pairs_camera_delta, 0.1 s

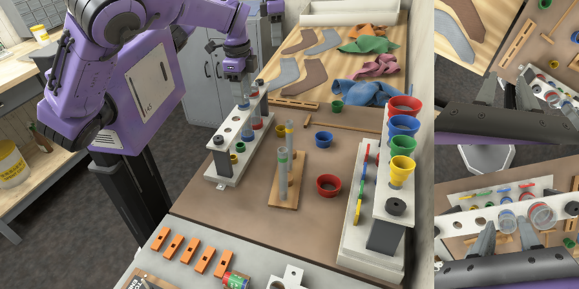R 73 -138 800, 17 76 63, 44 -63 64, 43. L 190 -339 915, 16 76 63, -10 65 -75, 37. Base. Camera 583, -16 -76 -63

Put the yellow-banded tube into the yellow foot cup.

R: position x=+12 y=-11 z=-41 | L: position x=+0 y=+0 z=+0 | base forward=+0 left=+0 turn_left=+0.0
